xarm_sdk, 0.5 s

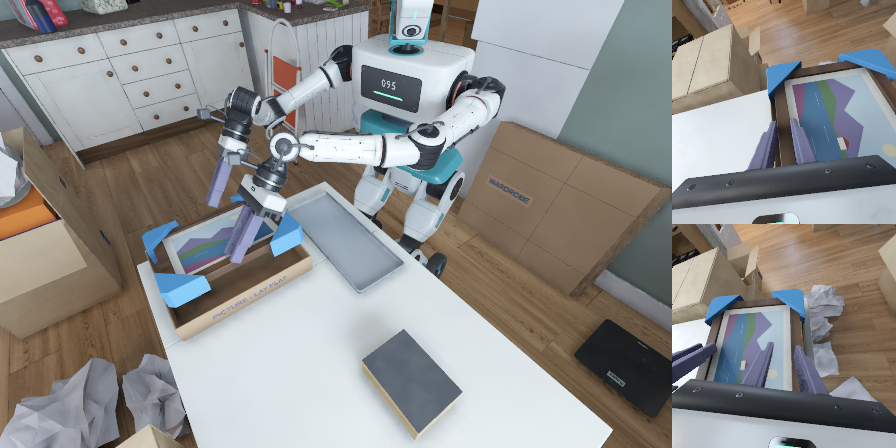R 688 -161 139, 66 6 -75, -34 -87 -37, 39. L 761 24 131, 68 -5 -73, -25 -96 -16, 25. Base. Camera 961 516 675, -53 -48 -70, -65 76 -3
right.set_servo_cartesian([687.9, -161.0, 139.0, -153.9, -33.9, -36.4])
right.set_gripper_position(258)
left.set_servo_cartesian([760.8, 24.2, 130.8, -167.7, -41.4, -22.7])
left.set_gripper_position(163)
base.move(0.0, 0.0, 0.0)

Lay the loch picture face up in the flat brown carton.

right.set_servo_cartesian([709.5, -186.0, 127.5, -168.8, -32.3, -20.0])
left.set_servo_cartesian([760.4, 24.3, 132.5, -167.4, -41.5, -22.8])
left.set_gripper_position(0)
